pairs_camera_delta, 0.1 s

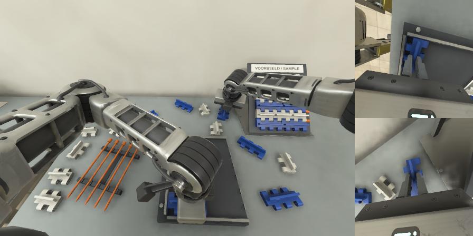R 225 -42 635, 15 37 92, 93 25 -25, 15. L 26 212 343, 0 71 71, 3 -71 71, 10. Base. Head 10 45. Camera 450, 0 -71 -71

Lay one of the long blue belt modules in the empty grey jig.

R: position x=+0 y=+0 z=+0 grip=-15 | L: position x=+0 y=+1 z=+1 grip=+11 | base forward=+0 left=+0 turn_left=+0.0
